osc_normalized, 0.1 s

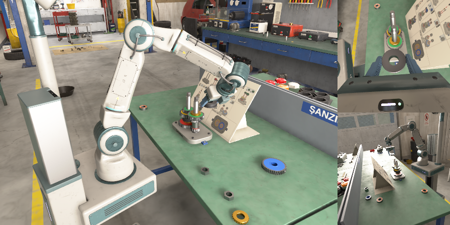R 463 -125 232, 18 68 -71, 97 -26 0, 59. Base. Camera -276 -767 644, 56 70 -43, 77 -63 -2

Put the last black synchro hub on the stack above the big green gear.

[0.046, 0.143, 0.018, 0.000, 0.000, 0.000, 0.12, 0.000, 0.000, 0.000]
